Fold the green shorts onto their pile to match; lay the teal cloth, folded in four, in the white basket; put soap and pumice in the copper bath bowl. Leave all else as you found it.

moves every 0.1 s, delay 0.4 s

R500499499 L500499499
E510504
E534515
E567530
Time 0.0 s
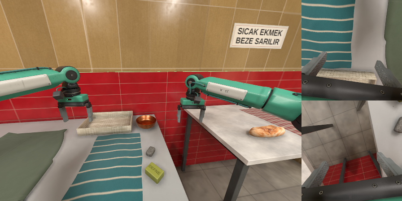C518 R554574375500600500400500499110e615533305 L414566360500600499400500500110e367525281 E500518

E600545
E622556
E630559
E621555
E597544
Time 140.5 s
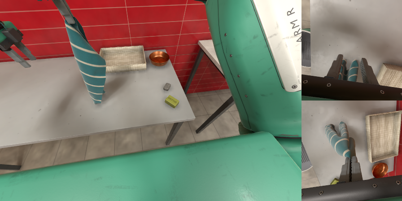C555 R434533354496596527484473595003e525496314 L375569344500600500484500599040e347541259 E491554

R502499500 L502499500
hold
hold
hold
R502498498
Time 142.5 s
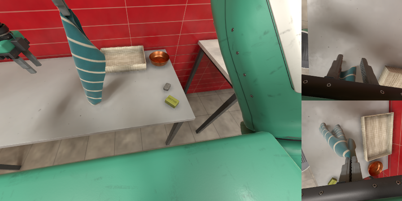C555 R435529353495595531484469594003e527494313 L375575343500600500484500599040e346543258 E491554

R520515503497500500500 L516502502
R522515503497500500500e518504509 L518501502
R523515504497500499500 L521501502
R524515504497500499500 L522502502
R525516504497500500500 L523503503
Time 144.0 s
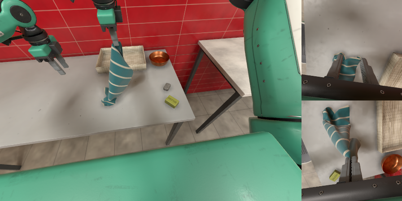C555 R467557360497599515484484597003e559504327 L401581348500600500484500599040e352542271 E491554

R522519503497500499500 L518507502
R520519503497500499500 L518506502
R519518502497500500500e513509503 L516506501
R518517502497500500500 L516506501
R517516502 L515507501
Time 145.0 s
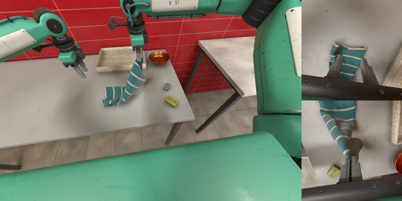C555 R488579364499600505484495599003e577514332 L419589350500600500484500599040e358544281 E491554

R512513501498500500500 L511506500
R511512501 L510505501
R508507500 L506503500
hold
hold
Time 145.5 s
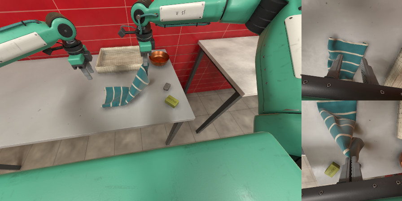C555 R495586366500600502484498599003e583519333 L425593351500600500484500599040e361544285 E491554

hold
hold
L501499500
R501499500
R500499500
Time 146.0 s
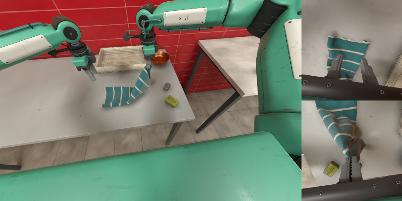C555 R498590366500600500484499599003e585521333 L428594352500600500484500599040e362545287 E491554

hold
hold
hold
hold
hold
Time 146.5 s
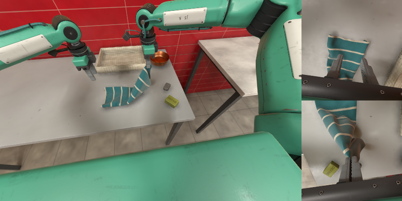C555 R498590366500600500484499599003e585521333 L428594352500600500484500599040e362545287 E491554

hold
hold
L502507495500500500496
L503515492
L504521490
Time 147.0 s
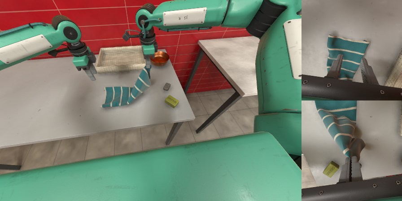C555 R498590366500600500484499599003e585521333 L428594352500600500484500599040e362545287 E491554

L504523489
L504527489e498509498
L504530489
L504532491
L503533492
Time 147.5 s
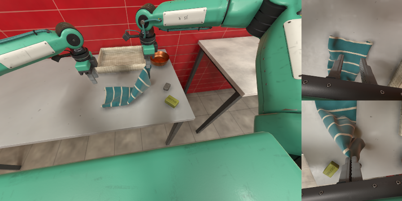C555 R498590366500600500484499599003e585521333 L429600349500600500484500599036e361548286 E491554

L502533494
L502532496
L502530497
L502527497
L502523498e503508503
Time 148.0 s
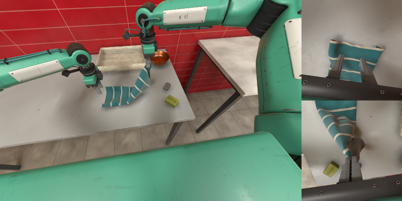C555 R498589366500600500484499599003e585521333 L430616345500600500484500599036e360553285 E491554

R501499499 L501519498
L500511499
hold
hold
hold
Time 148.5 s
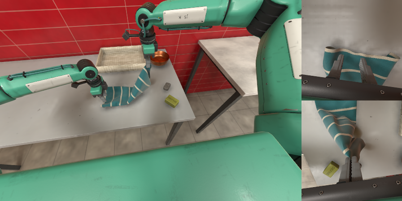C555 R498589366500600500484499599003e585521333 L431632343500600500484500599036e360561285 E491554

hold
hold
L501499500
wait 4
L501500499
L501502499
L500502499
L500502500
L500502500
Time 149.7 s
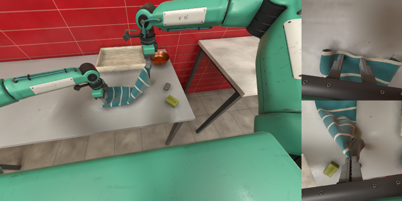C555 R498590366500600500484499599003e585521333 L431636343500600500484500599036e361562286 E491554

hold
hold
hold
hold
hold
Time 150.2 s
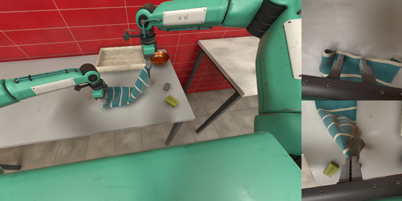C555 R498589367500600501484499599003e585521333 L431637344500600500484500599036e361563286 E491554

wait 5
L501502499500500500490
L501502499500500500490
L500501499501500500490
hold
L500502499500499500497
hold
hold
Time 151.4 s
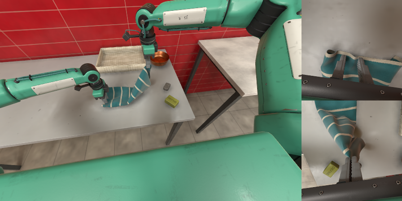C555 R498590367500600500484499599003e585521333 L431637344501600499484501599027e361563286 E491554

hold
L501502499501500501492
L501502499501500501492
L500501499500500500495
hold
L500502499
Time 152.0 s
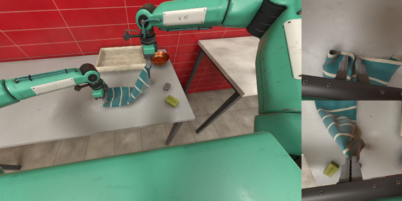C555 R498590367500600501484499599003e585521333 L431637344501600499483501599017e361563286 E491554

hold
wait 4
L500495499
L500488499
L500482499
L499481499500501501500
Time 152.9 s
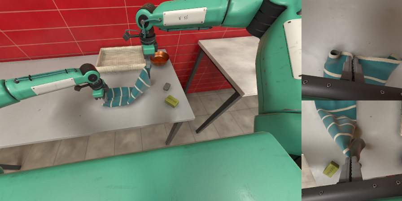C555 R498590367500600500484499599003e585521333 L431637344501600500483501599003e361563286 E491554

R500499499 L498481499
L498480500
R500499499499500499500 L497479500
R500499499 L496479501
L495479501501500500500e498488498
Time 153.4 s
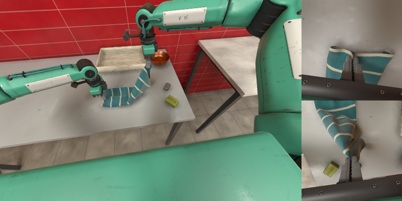C555 R498589366500600500484499599003e585521333 L430630344500600500484500599003e360560285 E491554

R500499500 L495478500
R500499500501500500500 L493476501
R499500500502500501500 L490476502501500501500
R499500501502500501500 L487475503502500501500
R499499502502500500500 L485474503503500501500
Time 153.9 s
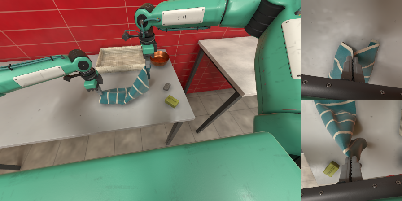C555 R497590367501600500484501599003e584521333 L428619344500600500484500599003e359556283 E491554

R498499502502500500500 L481474504
R498500503503500501500 L480475505502500500500
R498500503 L479478506502500500500
R498500503502500500500 L479480506502500501500
R498500504502500500500 L480484507502500501500
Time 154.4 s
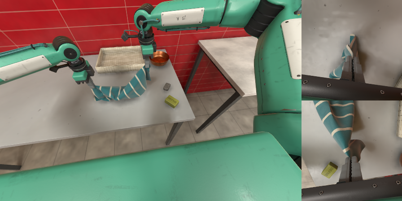C555 R496590368500600503484497599003e583521333 L421606346499600503484496599003e356551279 E491554

R497500505503500501500 L481487508503500501500
R497500506504500501500 L483491509504500501500e497495494
R497501506504500501500 L485493510505500501500
R496501508505500501500 L485495512505500501500
R496501510505500501500 L486495514506500501500
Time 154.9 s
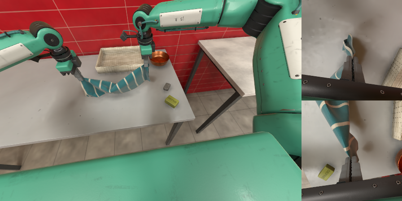C555 R495590370499600507484493598003e582521334 L410596350499600507484493598003e353548274 E491554

R495501511505500501500 L487496515506500501500
R495501511505500501500e492499501 L487496515505500501500
R496500511505500501500 L488497514504500501500
R495500511505500501500 L489497514504500501500
R496501511504500501500 L490498514505500501500
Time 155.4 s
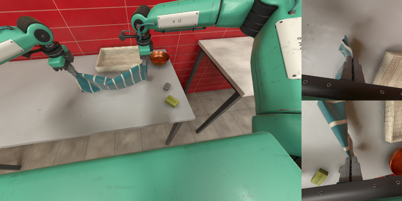C555 R492591375498599515484485598003e580521334 L401594357497599516484484597003e352546271 E491554

R496501510504500501500 L491498513504500501500
R498500506 L495498508503500501500
L499498502
hold
hold
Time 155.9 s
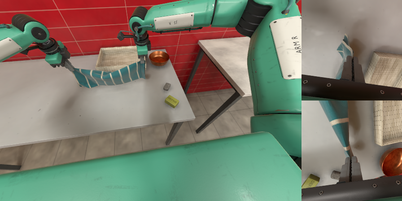C555 R489592381497597523484477596003e577521335 L395593365496597523484477596003e352547271 E491554

hold
R501499499
hold
hold
hold
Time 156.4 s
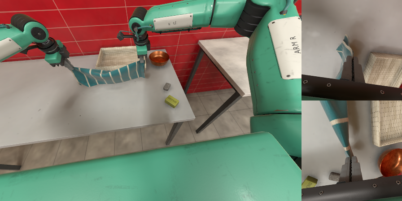C555 R489592382496597524484476596003e576521335 L393593366496597525485475596003e352547271 E491554

hold
hold
hold
hold
hold
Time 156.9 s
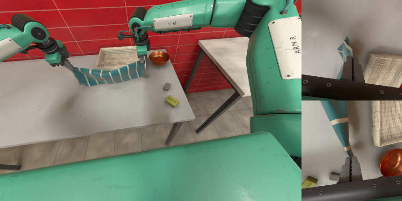C555 R488592382496597524484476596003e576521335 L393593366496597525485475596003e352547271 E491554

hold
hold
hold
hold
hold
